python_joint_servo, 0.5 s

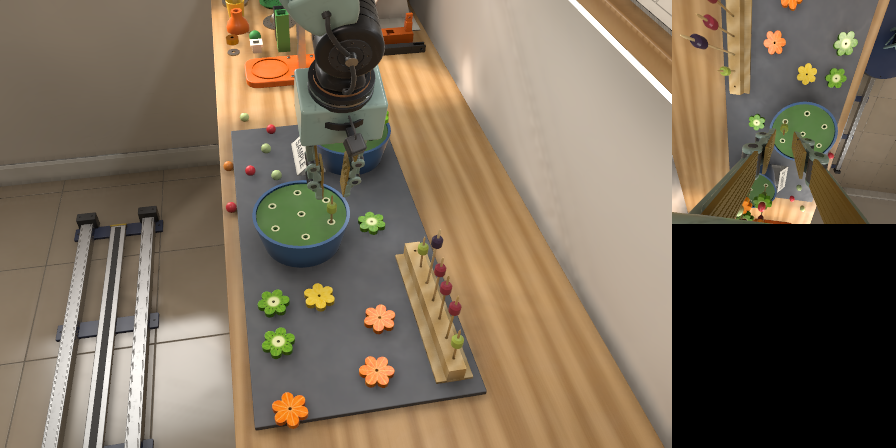R joints -26 36 113 32 28 -92, 661 396 976, 0 27 -96, -100 0 0, 34. Torso joints 153. Camera 534 -356 1648, 12 69 -71, 99 -17 1
arm.servo_j([-0.448, 0.628, 1.969, 0.552, 0.486, -1.602])
arm.gripper.move(0.034)
torso.move(0.153)

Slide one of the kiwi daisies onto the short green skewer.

arm.servo_j([-0.499, 0.628, 1.895, 0.286, 0.499, -1.006])
arm.gripper.move(0.066)
